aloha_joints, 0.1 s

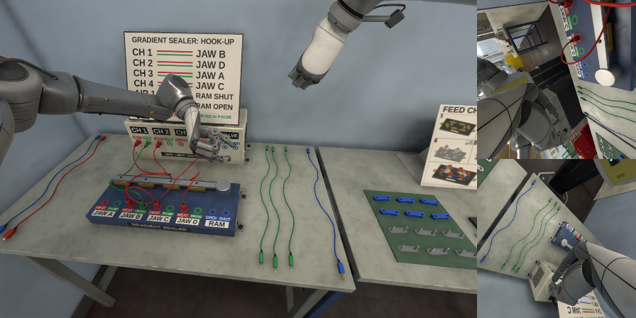R joints 110 67 -92 86 -57 67 52, 676 -168 398, 79 13 -60, -59 46 -67, 0, tips 17 41 132, 18 61 133, 7 47 78, -11 43 70. L joints 95 47 -113 76 -5 86 -36, 566 29 237, -18 -93 -32, 90 -29 32, 15, tips 15 -29 134, 16 -73 136, 7 -47 80, -11 -44 71. Torso joints 738. Base. Head 0 41. Camera 141 0 584, 75 0 -66, 0 -100 0
[1.665, 0.823, -1.966, 1.335, -0.094, 1.509, -0.625, 0.14, 0.015, -0.029, 0.134, 0.016, -0.073, 0.136, 0.007, -0.047, 0.080, -0.011, -0.044, 0.071, 1.917, 1.176, -1.602, 1.501, -0.994, 1.161, 0.915, 0.00, 0.017, 0.041, 0.132, 0.018, 0.061, 0.133, 0.007, 0.047, 0.078, -0.011, 0.043, 0.070, 0.738, 0.000, 0.000, 0.000, -0.001, 0.721]

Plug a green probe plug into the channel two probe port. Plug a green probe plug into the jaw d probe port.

[1.714, 0.753, -2.008, 1.279, -0.153, 1.603, -0.654, 0.14, 0.015, -0.029, 0.134, 0.016, -0.073, 0.135, 0.007, -0.047, 0.080, -0.011, -0.044, 0.071, 1.884, 1.175, -1.606, 1.493, -0.981, 1.081, 1.011, 0.09, 0.016, 0.032, 0.135, 0.017, 0.069, 0.136, 0.007, 0.047, 0.081, -0.010, 0.044, 0.072, 0.737, 0.000, 0.000, 0.000, -0.002, 0.721]
